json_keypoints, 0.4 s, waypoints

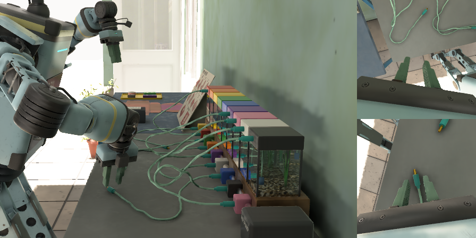R 307 -217 858, -18 29 -94, 86 52 0, 30. L 279 411 1171, 19 -9 -98, -45 -89 0, 30. Base. Camera 419 -1527 1294, 6 98 -19, 100 -6 1
{"right": {"points": [328.5, -251.8, 970.7, 285.7, -229.8, 857.9, 328.8, -203.7, 857.9]}, "left": {"points": [256.4, 422.1, 1288.7, 268.0, 388.4, 1171.4, 290.6, 433.3, 1171.5]}, "base": [0.0, 0.0, 0.000]}

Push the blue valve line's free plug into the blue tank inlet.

{"right": {"points": [328.2, -251.7, 947.1, 285.5, -229.8, 834.2, 328.7, -203.7, 834.3]}, "left": {"points": [256.4, 422.2, 1288.5, 268.0, 388.5, 1171.1, 290.6, 433.4, 1171.3]}, "base": [-0.1, 0.0, 0.000]}
